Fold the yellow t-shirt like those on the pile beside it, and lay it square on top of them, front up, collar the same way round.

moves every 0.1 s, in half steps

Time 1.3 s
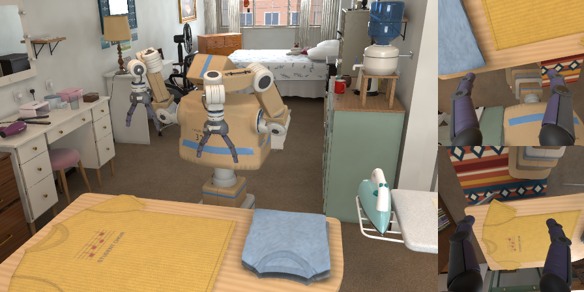C521 R418626634500600500592500461126t500426646i500574647e420568689 L495641579500600500408500540126t500575646i500426647e537577622

R502504503 L502502503
R502500503 L502498503
R502490503e508488498 L502488503e500484507
R502476503e503474498 L502476503e504468510
R502464503e503462498 L502466503e502458508
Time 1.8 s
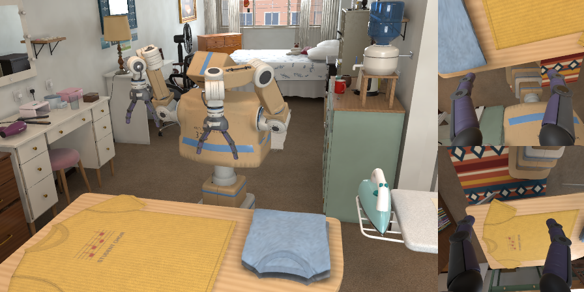C521 R418622634500600500592500461126t500426646i500574647e421565690 L495636580500600500408500539126t500575646i500426647e538574624

R502458503e511458495 L502458503e498456508
R502450503e526456493 L501448502e496454512
R501452502e525458494 L501450502e496456512
R501460502e511460495 L502460503498500501500e499460506
R502460503e510460494 L502460503e497462502
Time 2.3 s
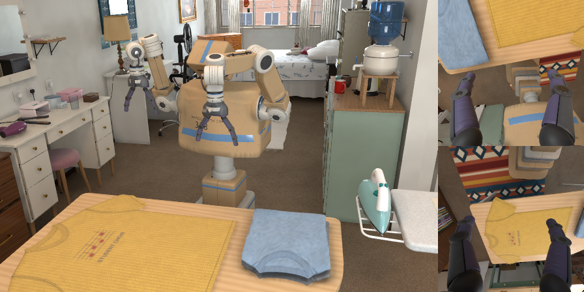C521 R418609634500600500592500461126t500426646i500574647e424553689 L495624580500600500408500539126t500575646i500426647e538561626

R502460503e509460495 L501458502e494462501
R502462503e507460496 L501460502e492462502
R501462502e505460497 L502462503e493464500
R501460502e507458496 L502460503e491464501
R502464503e502460496 L501462502e493462500
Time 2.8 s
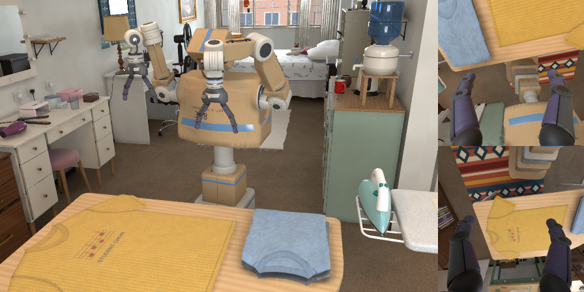C521 R418596634500600500592500461126t500426646i500574647e425541689 L495611580500600500408500540126t500575646i500426647e537550627

R502464503e506462494 L501462502e491464501
R502464503e504460495 L502462503e493464500
R502464503e504462495 L502464503e493464500
R501466502e500462496 L502466503e494464499
R501476502e485464498 L504474502e499466494
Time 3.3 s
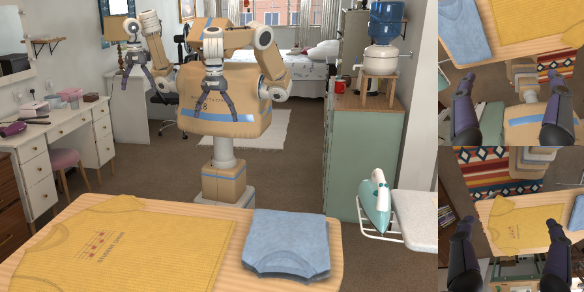C521 R418586634500600500592500461126t500426646i500574647e425530689 L495601580500600500408500539126t500575646i500426647e537539626

R502488503e487476498 L503486501e497478495
Re498492497 Le494494499
hold
L502500503500500500500
hold
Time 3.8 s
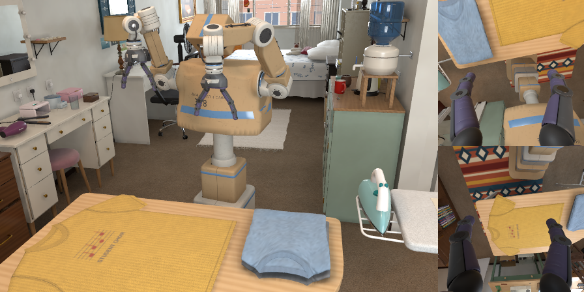C521 R418585634500600500592500461126t500426646i500574647e422527689 L495599579500600500408500539126t500575646i500426647e537536625

hold
L502502503 B501499501
B506495503
B513490506
B520485509
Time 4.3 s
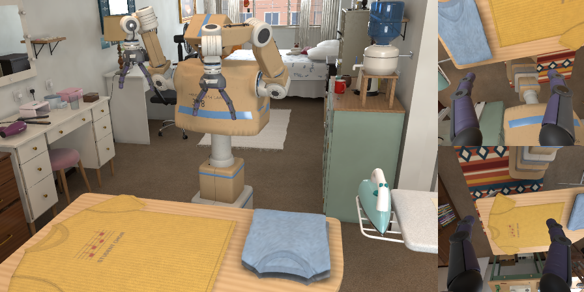C521 R415585630500600500592500462126t500426646i500574647e419527686 L493599577500600500408500538126t500575646i500426647e534536624

B526480511
B531476514
B536473516
B540471517
B541470518
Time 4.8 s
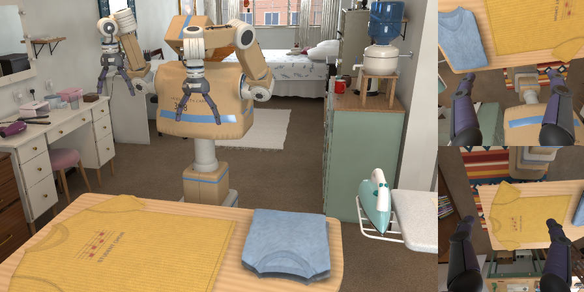C521 R398585613500600500594500467126t500426646i500574647e401527670 L479600564500600500406500533126t500575646i500426647e519536614

B542468519
B541469518
B538471517
B535473516
B531477514
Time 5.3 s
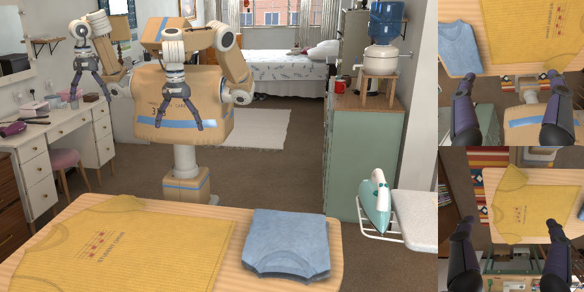C521 R380585592500600500596500474126t500426646i500574647e379527650 L464599549500600500404500526126t500575646i500426647e501536602

B525482511
B519485508
L503502505 B511491505
B505496502
hold
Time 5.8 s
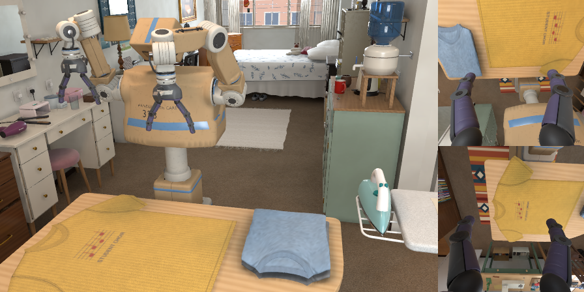C521 R375585586500600500597500476126t500426646i500574647e370527641 L459599544500600500403500524126t500575646i500426647e494536597

hold
hold
hold
hold
hold
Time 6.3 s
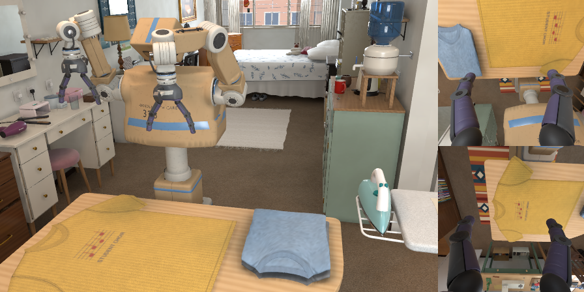C521 R375585585500600500597500476126t500426646i500574647e370527641 L459600544500600500403500524126t500575646i500426647e493536596

hold
R498512504500496500500t500512500i500488500 L505510504500496500500t500488500i500512500
R497524502500492500500 L509520504500492500500
R495534503500488500500t500511499i500489499e467504504 L513528502500488500500t500489500i500511500
R493540504500484500500t500507499i500490499e465504508 L515534502500484500500t500493499i500510499
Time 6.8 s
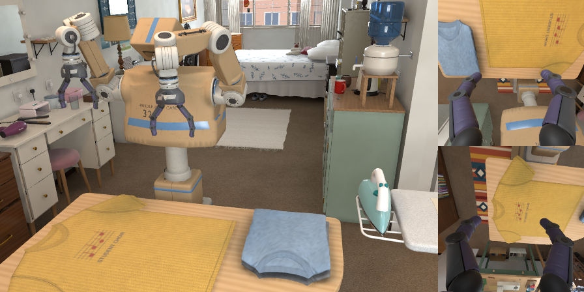C521 R374589585500600500598500481107t500438646i500562647e365528641 L461603544500600500402500519108t500563646i500438647e496536594

R490550504500480500500t500506500i500489500e456510501 L519544505500480500500t500494500i500511500e531516467
R489560502499476498500t500506500i500488500e451518493 L524552504500476500500t500495500i500511500e537520461
R487568501497472499500t500506500i500488500 L527558502500472500500t500494500i500512500
R485572502498470501500t500507500i500488500 L528564504500470500500t500493500i500512500
R483574503500470500500t500507500i500488500e453532477 L529564506500470500500t500492500i500512500
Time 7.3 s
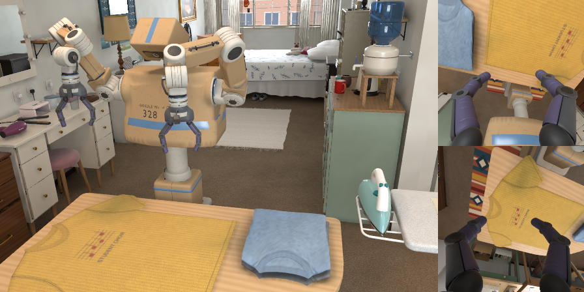C521 R370606585500600500600500505080t500448646i500545647e351533640 L467617544500600500400500495081t500553646i500455647e508541585

R482574502500470500500t500508500i500488500e454536474 L530564503500470500500t500492500i500512500
R482574502500470500500t500508500i500495500 L530566503498470501500t500492500i500505500
R484574500500470500500t500508500i500495500 L528566504498470501500t500492500i500505500
R485576502498470501500t500508500 L528564504500470500500t500492500i500503500
R483576503498470501500t500502500i500495500e465544474 L530564503500468500500t500498500i500501500
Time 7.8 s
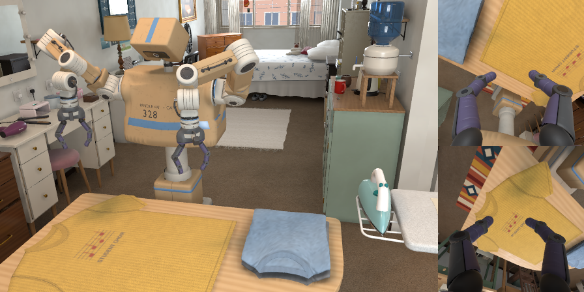C521 R365628585500600500593500536056t500461646i500534647e341542634 L476637545500600500407500463057t500539646i500466647e519550577

R482574502499470498500t500511499i500481496e464550473 L530564503500470500500t500493499i500513498
R482574502499468498500t500505500i500500499e471546476 L528566504500470500500t500495500i500501500
R482576502498468501500t500501500i500503500e474550476 L528566504500470500500t500495500
R484576500498470501500t500500501i500509502e475552475 L530566503500470500500
R483576503500470500500i500505501e476556477 L530566503500468500500
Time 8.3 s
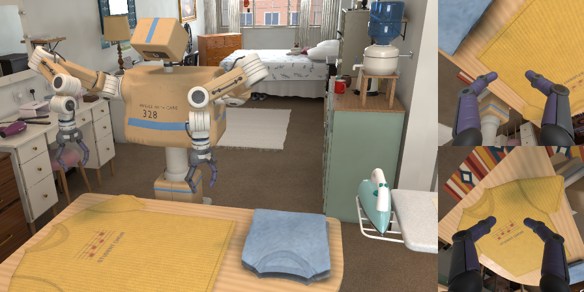C521 R360649584500600500578500562049t500466646i500531646e332557627 L483655545500600500422500438050t500534646i500467647e526561571

R482574502498470501500t500501500e480552479 L527564502500468500500e523552481
R482574502498470501500e484550482 L528564504499470498500e525554483
R484574500500470500500e483556484 L530564503497470499500e522546486
R484574500498470501500 L529564501498470501500e518540491
R482576502498468501500e489556486 L530566503500470500500
